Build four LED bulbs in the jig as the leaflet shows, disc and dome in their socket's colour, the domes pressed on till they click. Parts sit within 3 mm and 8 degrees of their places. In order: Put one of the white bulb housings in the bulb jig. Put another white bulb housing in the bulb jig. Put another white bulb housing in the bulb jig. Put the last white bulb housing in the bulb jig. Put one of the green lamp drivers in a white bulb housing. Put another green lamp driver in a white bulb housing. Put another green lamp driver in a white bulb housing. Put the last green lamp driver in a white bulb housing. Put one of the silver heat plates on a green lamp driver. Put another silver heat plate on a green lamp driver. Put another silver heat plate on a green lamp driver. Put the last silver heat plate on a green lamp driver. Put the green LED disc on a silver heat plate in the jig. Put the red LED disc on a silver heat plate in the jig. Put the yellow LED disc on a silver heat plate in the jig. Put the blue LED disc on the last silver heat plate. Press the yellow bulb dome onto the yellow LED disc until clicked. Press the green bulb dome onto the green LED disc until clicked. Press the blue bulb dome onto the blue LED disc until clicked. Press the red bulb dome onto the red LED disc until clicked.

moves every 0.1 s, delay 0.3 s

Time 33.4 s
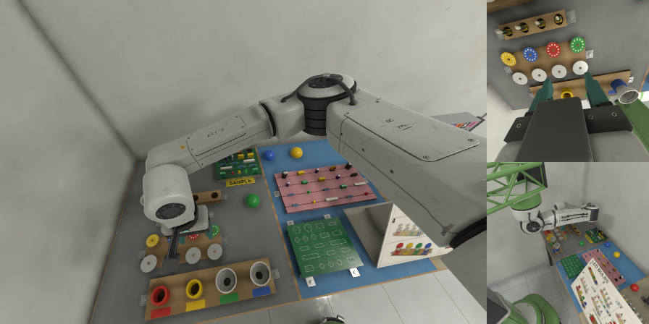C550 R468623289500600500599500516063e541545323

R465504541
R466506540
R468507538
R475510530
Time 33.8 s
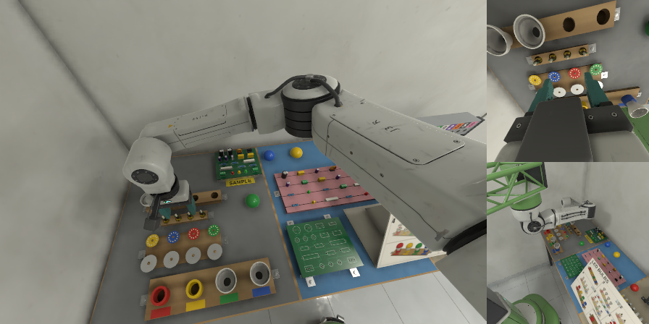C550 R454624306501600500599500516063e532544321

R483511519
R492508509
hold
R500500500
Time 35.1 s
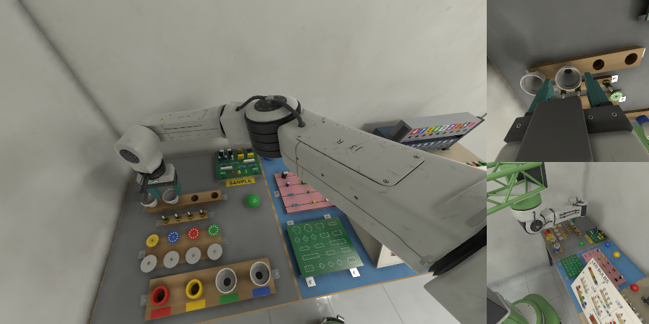C550 R438633324500600500599500516063e517550314

hold
R500500500500499500488
R500499500
hold
hold
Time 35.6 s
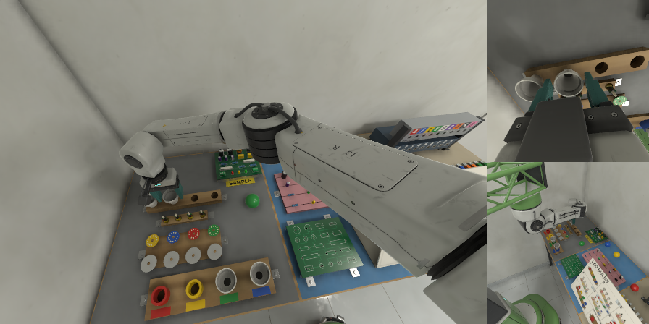C550 R438637324500600500599500516063e516552312

hold
hold
R500499499500500500497
hold
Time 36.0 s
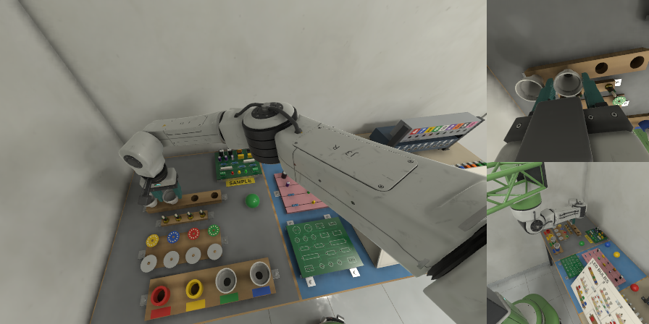C550 R438637324500600500599500517053e516552312

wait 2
R500487500
R502474498
R508467485
R514470471e521486513
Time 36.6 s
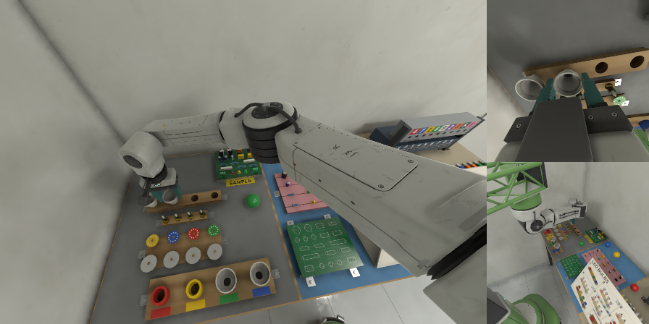C550 R438637324500600500599500517053e516552312

R519477459
R522485452
R524492449
R524495448
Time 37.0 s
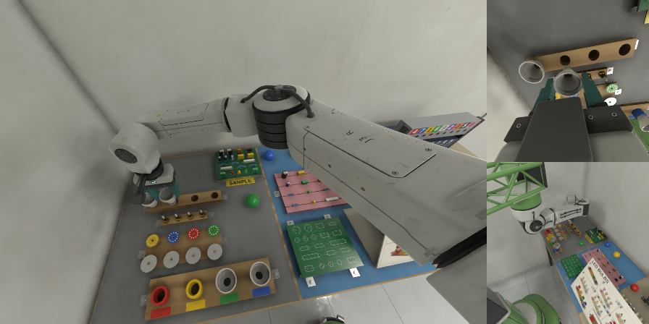C550 R441625318500600500599500517053e521546317

R524497449
R524499448
R524500448e500505499
R524501448e498508498
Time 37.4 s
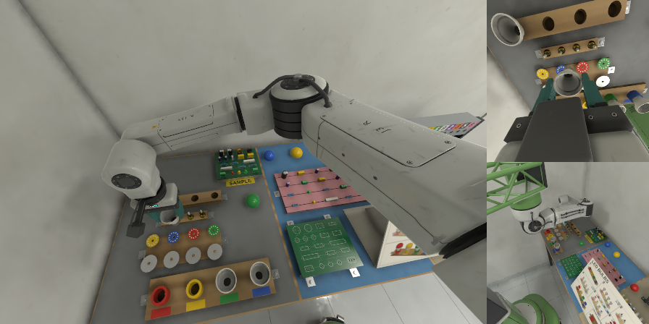C550 R451621298500600501599500517053e528543320

R524503449
R523505452
R517508462
R512510474
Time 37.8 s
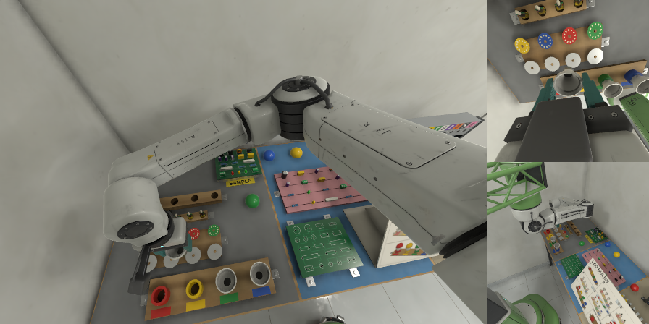C550 R461621276500600500599500517053e529545320

R506507487
R502502496
hold
hold
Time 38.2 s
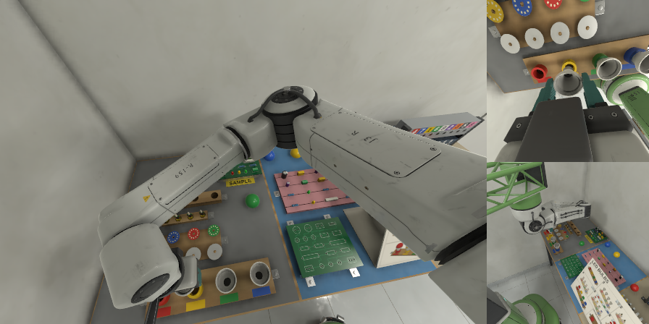C550 R468624259500600500599500517053e524548318

hold
R500499500500501500500
hold
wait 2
R500505500
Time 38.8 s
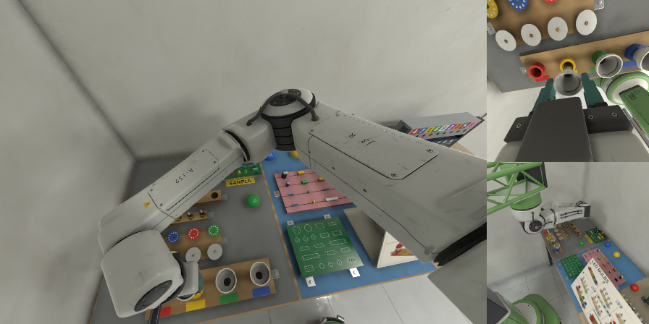C550 R469625258500600500599500516053e524549317

R500511500
R500517500
R500520500
R500519500
R500514500
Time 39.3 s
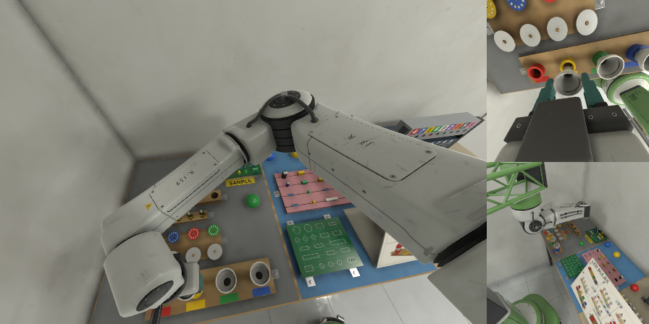C550 R469627258500600500599500516053e524550317

R500507500
hold
hold
hold
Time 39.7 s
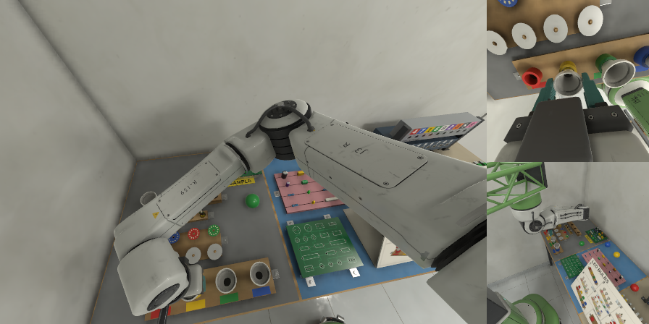C550 R469635258500600500599500516053e524554316

hold
R500500500500500500510
hold
hold
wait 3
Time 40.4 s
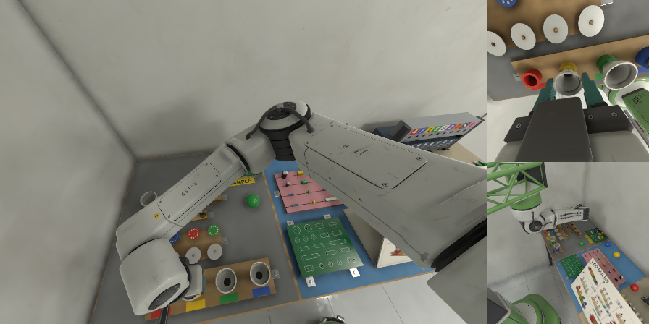C550 R469635258500600500599500516053e524554316

hold
hold
R500489500
R499478502e502490504
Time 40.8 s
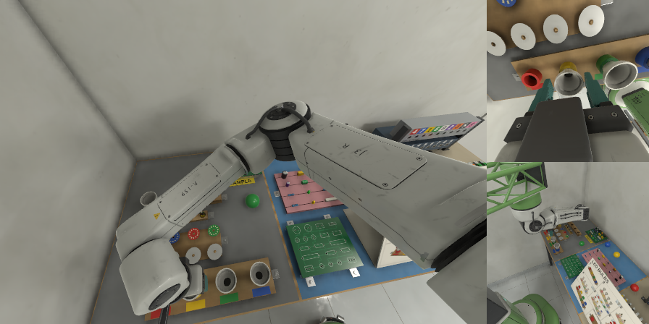C550 R469635258500600500599500516063e524554316

R490475513e503487505
R480479525e502486505
R473485535e501487504
R470491539e499491502
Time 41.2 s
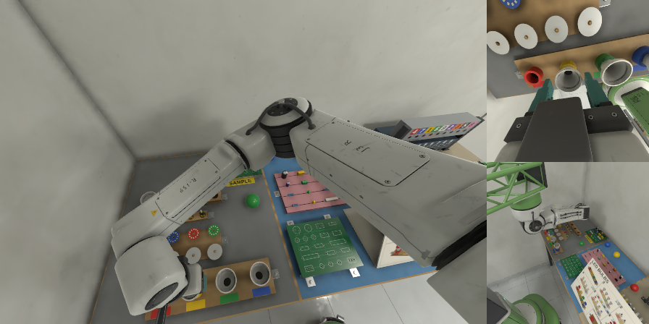C550 R469631259500600500599500516063e524552316

R468495542e496494500
R467497542
R468499541
R468500541
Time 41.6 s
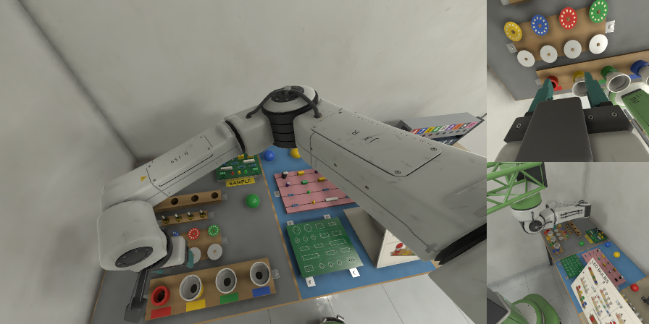C550 R460625270500600500599500516063e524547318

R468501541
R467502541
R468503541
R468504541
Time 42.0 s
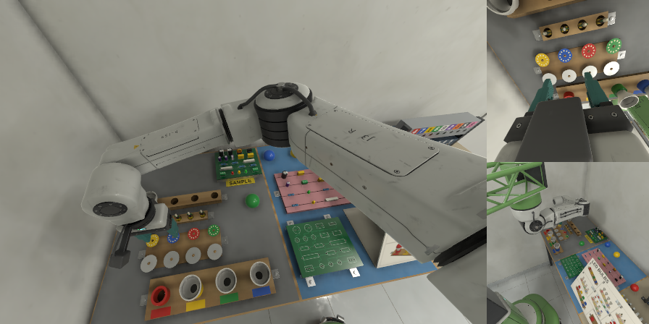C550 R445624290501600500599499516063e520546316

R468506541
R469508538
R476510530
R485511519
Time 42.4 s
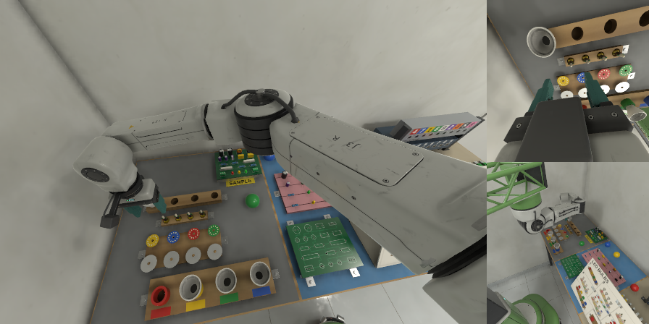C550 R431625308501600500599500516063e511546311

R493507509
hold
hold
R500500500
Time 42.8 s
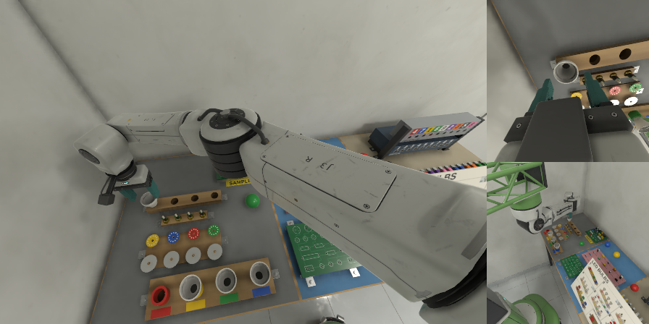C550 R421629321501600499599499516063e498549301

hold
hold
R500507500
R500515500
R500519499
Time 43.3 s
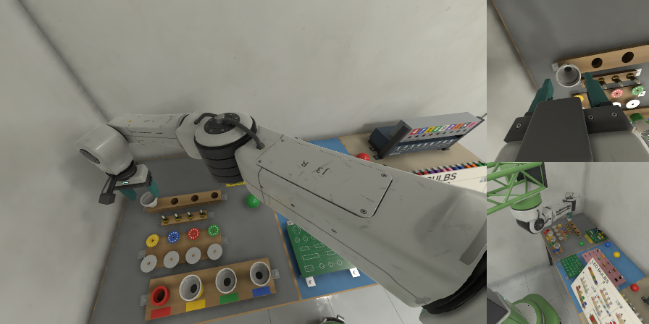C550 R420629321500600500599500516063e497549300

R501517499
R500510500
R500503500
hold
